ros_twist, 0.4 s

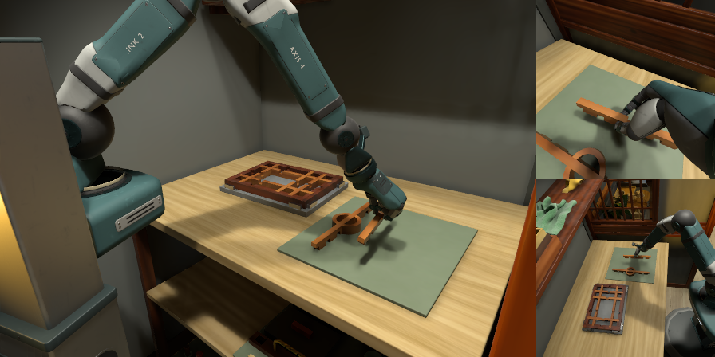R 390 -486 90, 53 12 -84, -26 -92 -30, 1, tips 15 35 123, 16 59 125, 7 44 63. Base. Camera -347 -526 452, 86 37 -36, 38 -92 -3

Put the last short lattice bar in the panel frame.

twist: {linear: {x: 0.147, y: 0.178, z: 0.017}, angular: {x: 0.22, y: -0.09, z: 0.03}}
gripper: {position: 0.000}
thumb: {thumb_x: 0.000, thumb_y: 0.000, thumb_z: 0.000}
index: {index_x: 0.000, index_y: 0.000, index_z: 0.000}
middle: {middle_x: 0.000, middle_y: 0.000, middle_z: 0.000}
cmd_vel: {linear: {x: 0.000, y: 0.000}, angular: {z: 0.000}}
